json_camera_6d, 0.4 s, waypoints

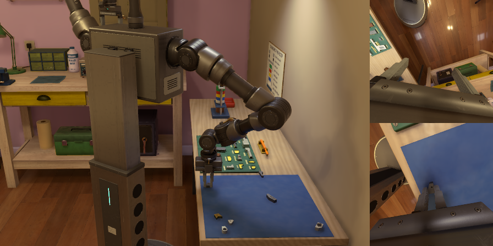R 100 262 1688, 0 93 36, 100 2 -4, 16. L -386 -497 2082, 0 93 36, -84 -20 51, 110. Base. Camera 863, 0 -93 -36
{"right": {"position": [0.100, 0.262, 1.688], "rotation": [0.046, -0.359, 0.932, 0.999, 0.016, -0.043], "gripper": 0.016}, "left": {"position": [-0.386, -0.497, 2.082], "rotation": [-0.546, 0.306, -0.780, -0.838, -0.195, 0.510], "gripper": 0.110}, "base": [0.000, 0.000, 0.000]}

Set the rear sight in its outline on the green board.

{"right": {"position": [0.100, 0.252, 1.685], "rotation": [0.054, -0.359, 0.932, 0.999, 0.019, -0.051], "gripper": 0.009}, "left": {"position": [-0.386, -0.497, 2.082], "rotation": [-0.546, 0.306, -0.780, -0.838, -0.195, 0.510], "gripper": 0.110}, "base": [0.000, 0.000, 0.000]}
